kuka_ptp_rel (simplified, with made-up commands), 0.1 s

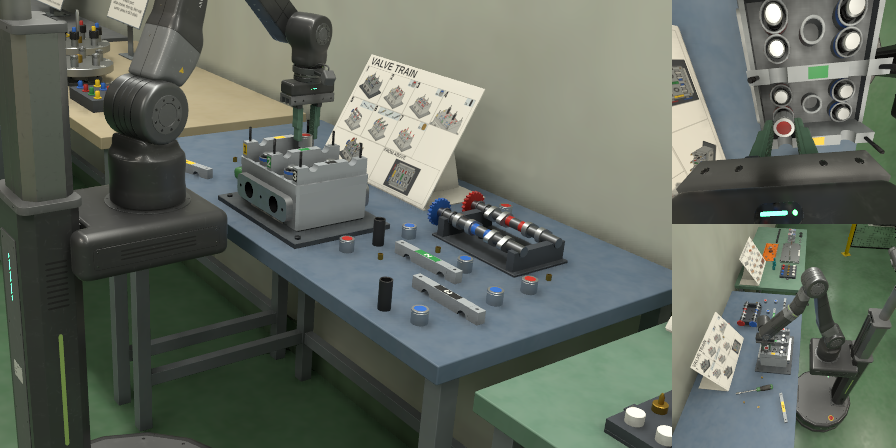R joints -16 29 104 0 47 107, 458 44 157, 0 0 -100, -100 2 0, 29. Torso joints 545. Base. Camera -646 -1530 695, 57 74 -36, 81 -59 5

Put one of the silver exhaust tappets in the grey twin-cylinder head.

PTP_REL {A1 0.03, A2 0.23, A3 0.10, A4 0.00, A5 -0.34, A6 -0.03}
GRIP(0.0)
